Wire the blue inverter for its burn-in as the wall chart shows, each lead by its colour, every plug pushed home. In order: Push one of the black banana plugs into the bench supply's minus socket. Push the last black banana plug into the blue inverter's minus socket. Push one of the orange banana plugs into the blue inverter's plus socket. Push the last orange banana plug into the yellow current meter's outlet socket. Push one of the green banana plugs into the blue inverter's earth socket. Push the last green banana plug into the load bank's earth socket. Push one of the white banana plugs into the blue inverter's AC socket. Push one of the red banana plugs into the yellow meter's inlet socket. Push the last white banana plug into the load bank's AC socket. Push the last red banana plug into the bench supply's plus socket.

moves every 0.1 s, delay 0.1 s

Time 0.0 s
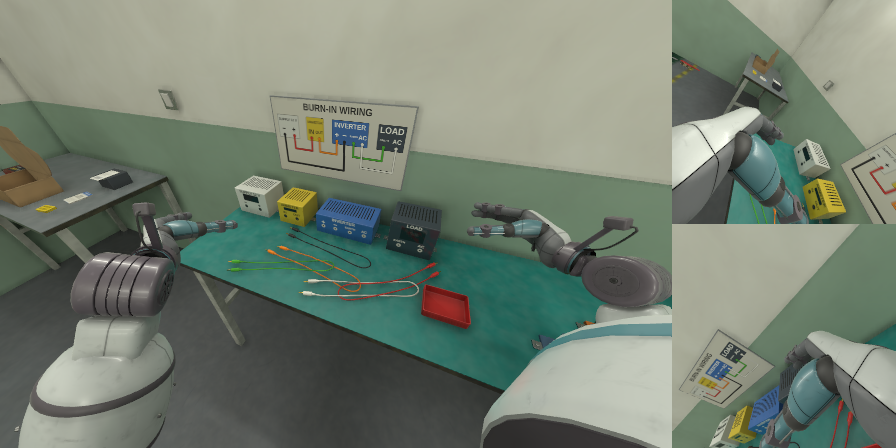C538 R587586364417518552555513583119t521486652i530630654m506630655e611646223 L419584356534536587594487468119t521513652i530370654m506370654e411646224 E469538

hold
Li499500500m500502500
Li497500500m500524498
Li494500500m500554482
Li493500499m502568454
Lm503551448
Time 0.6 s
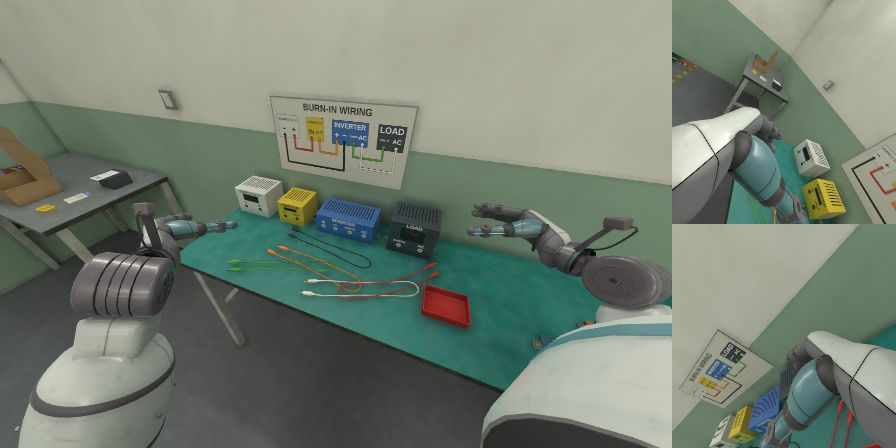C538 R587586364417518552555513583119t521486652i530630654m506630655e611646223 L419584356534536587594487468103t521514652i526371653m505409646e411646224 E469538

Lm502523461
Lm501506483
Lm500502492
Li499501500m500500494
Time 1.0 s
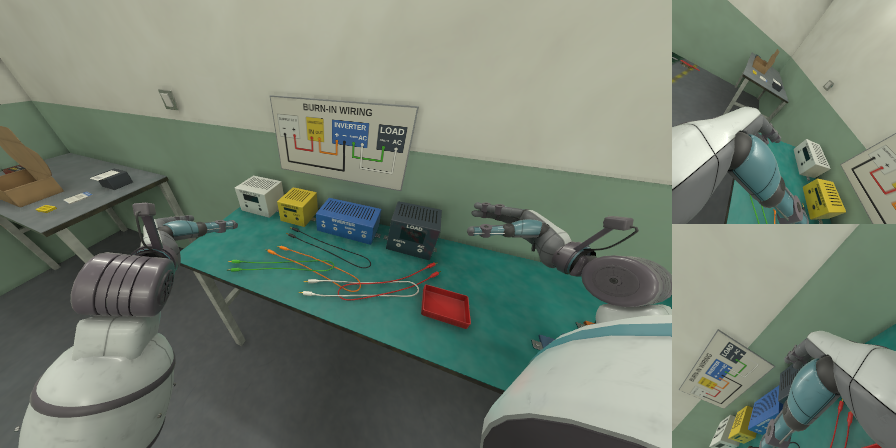C538 R587586364417518552555513583119t521486652i530630654m506630655e611646223 L419584356534536587594487468083t521514652i522375654m508446598e411646224 E469538

R499500495 Lt500497501i499504500
R496500488 L500500500t500493501i499507500
R493500478 Lt500490501i500507499
R491500471 Lt500489501i500507499
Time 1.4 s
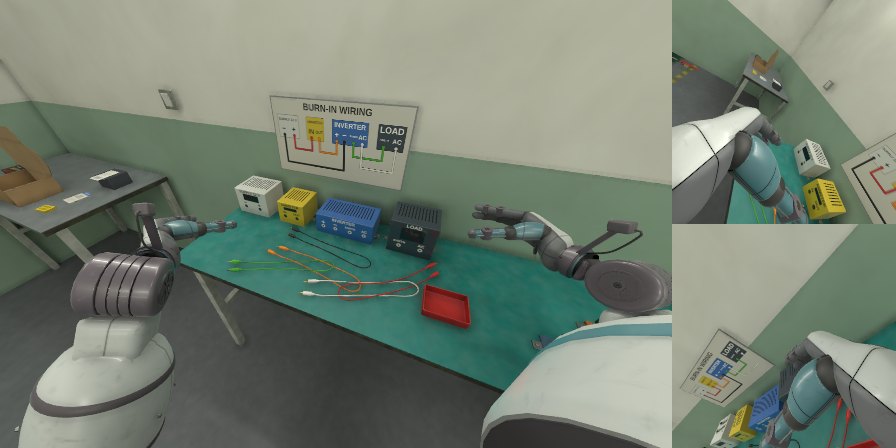C538 R586586361417518552555513583119t521486652i530630654m506630655e610646221 L419584356534536587594487468075t522509653i521382656m508445593e411646224 E469538

R491500467 Lt500490500i500507499
R494500477 Lt500490500i500508500
R498501491500499500500 Lt500489500i500510497
R499501500 Lt500490499i501511491
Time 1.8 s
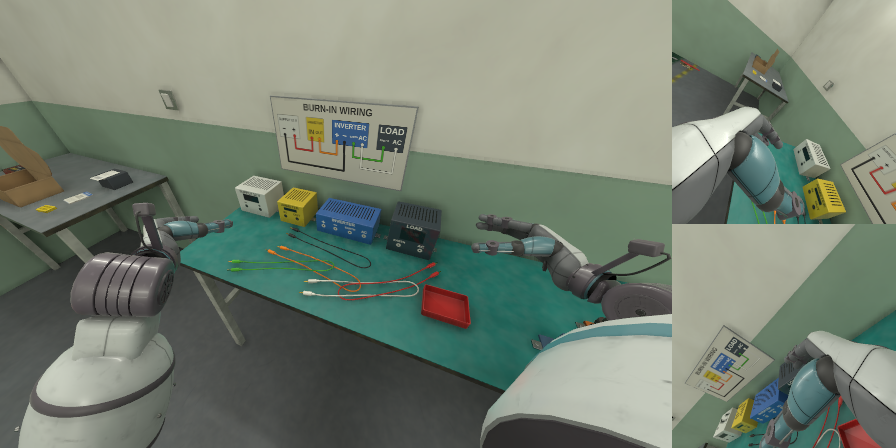C538 R584586350417518553555513582119t521486652i530630654m506630655e605645210 L419584356534536587594487468057t522496653i521392655m508445593e411646224 E469538

Lt500490494i502511486
Lt501489487i503509483
Lt502489483i502509489
Li502509495
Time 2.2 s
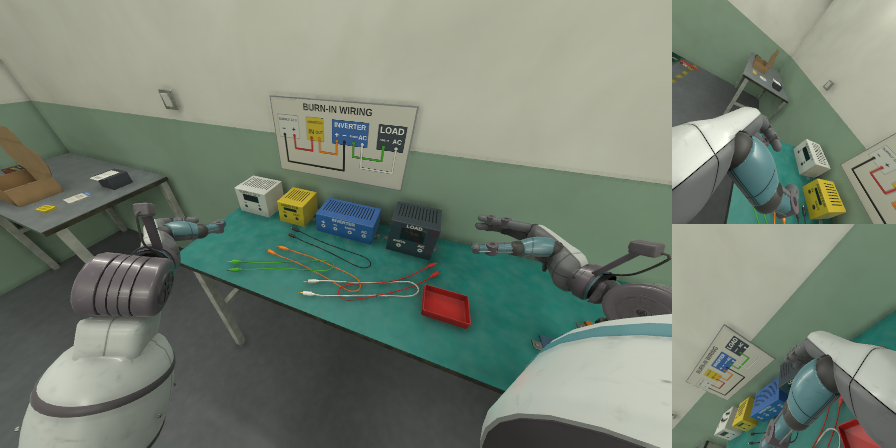C538 R584586350416518552554513583119t521486652i530630654m506630655e605645209 L419584356534536587594487468035t522482645i524407638m508445593e411646224 E469538

Lt501494491i501510499
Lt500492496i501511500
Lt500490498i500505500 B500500499
Li500505500 B502502493
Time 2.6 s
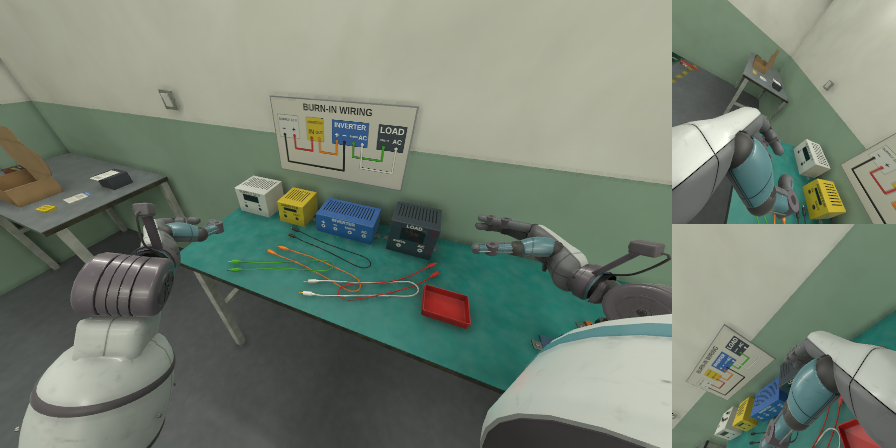C538 R584586350416518552554513583119t521486652i530630654m506630655e606645209 L419584356534536587594487468020t524473634i526419636m508445593e411646224 E469538

Lt500494500i500503500 B506504484
Lt500493500 B510507473
Lt501500499i501504498m500500499 B513510462
R499500501 Lt500503500i500501500m501500500 B516512452
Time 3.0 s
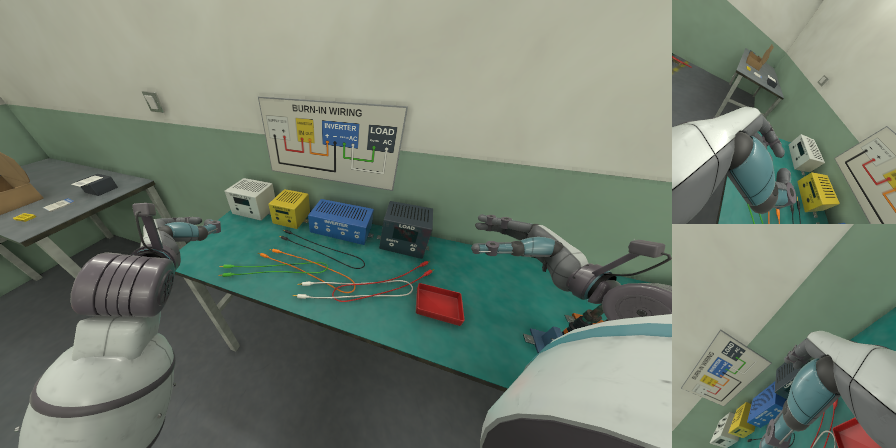C538 R584586350416518552554513583119t521486652i530630654m506630655e606645210 L419584356534536587594487468009t524464634i526422636m508445593e412646222 E469538

Lt500501500 B519514444
Lt500497500m500500501 B522516437
B525517430
Lt501496498i501503498m499500500 B527518424
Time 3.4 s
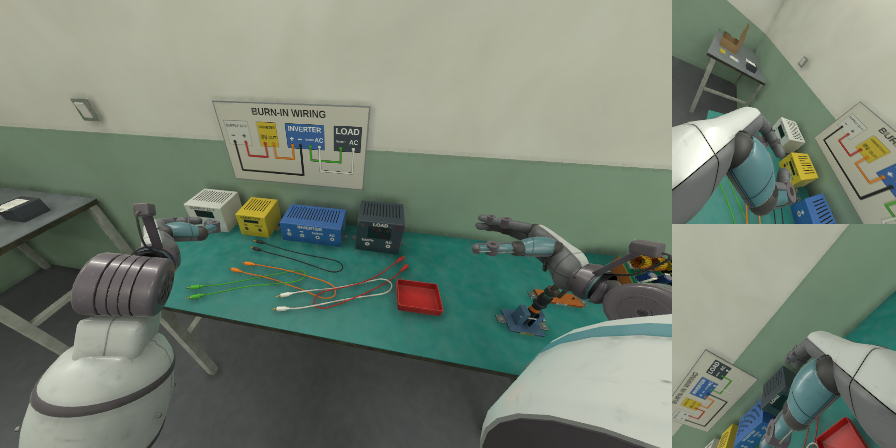C538 R584586350416518552554513583119t521486652i530630654m506630655e607645211 L419584356534536587594487468009t524464633i526423636m509446593e412646221 E469538

Lt500498500i500499500 B528519421
Li500499500 B529520418
B529520417
B529520417
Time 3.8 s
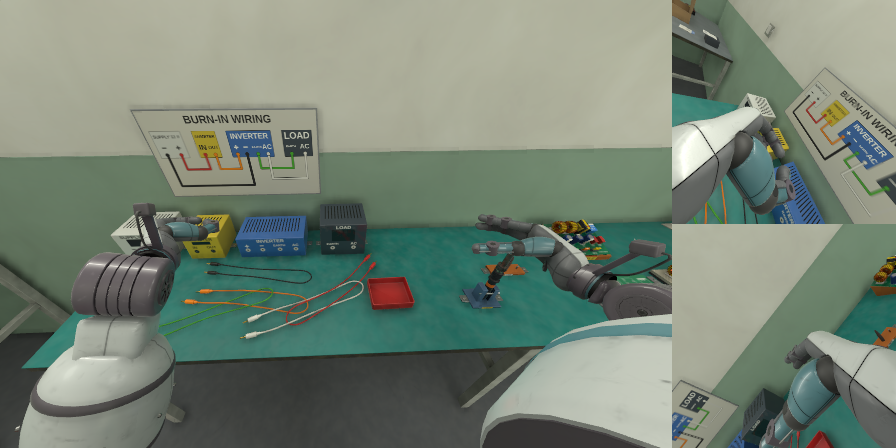C538 R584586350416518552554513583119t521486652i530630654m506630655e607645211 L419584356534536587594487468007t524461633i527423635m508446593e412646220 E469538

B529520419
Lt500499500 B528519422
B526518426
B524516432
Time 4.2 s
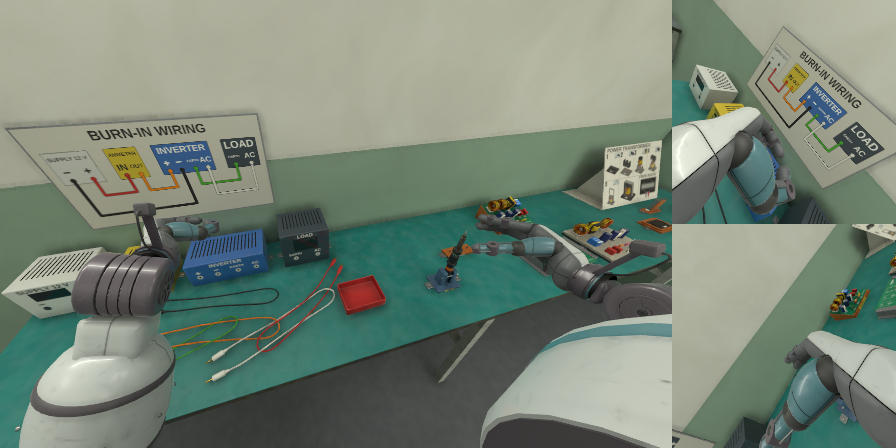C538 R584586350416518552554513583119t521486652i530630654m506630655e607645211 L420584356534536587594487468007t524461633i527423635m508446593e413646221 E469538

B521515439
B518513447
B515511455
B512509465
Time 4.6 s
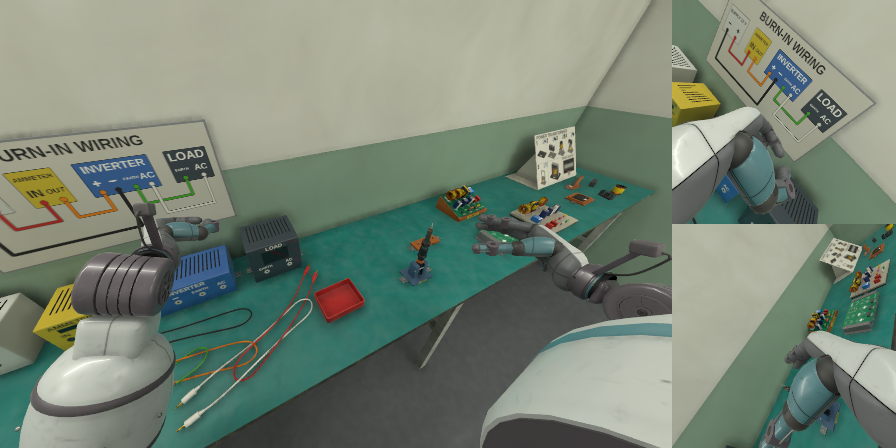C538 R584586350416518552554513583119t521486652i530630654m506630655e607645210 L420584356534536587594487468006t525461633i527423635m508446593e412646222 E469538

B508507476
B505504487
hold
hold
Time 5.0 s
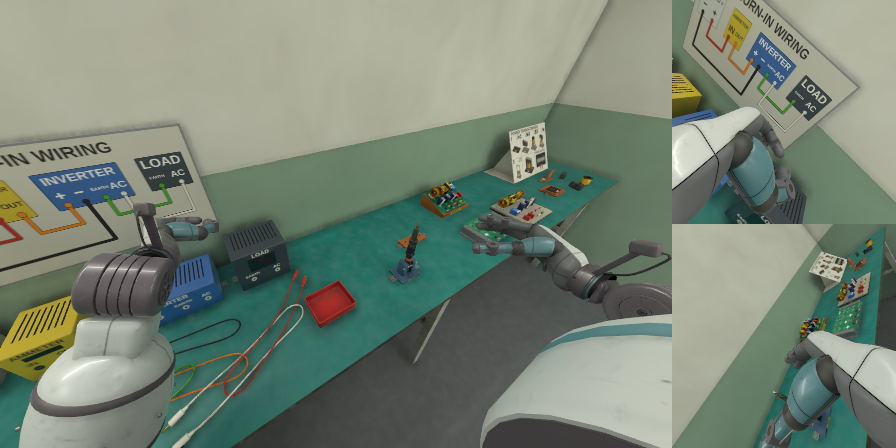C538 R584586350416518552554513583119t521486652i530630654m506630655e606645209 L420584356534536587594487468006t524461633i527423635m508446593e412646224 E469538

hold
hold
hold
E501500
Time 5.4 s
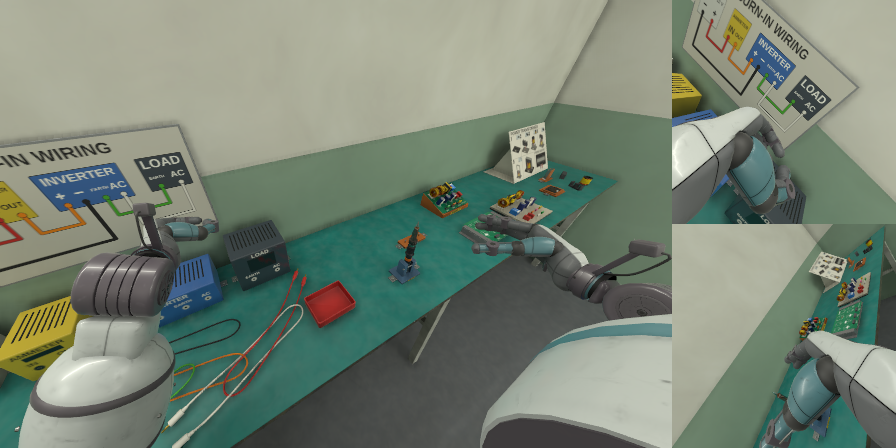C538 R584586350416518552554513583119t521486652i530630654m506630655e606645209 L419584356534536587594487468006t524461633i527423635m508446593e411646224 E469538

E515503
E541509
E576517
E609524
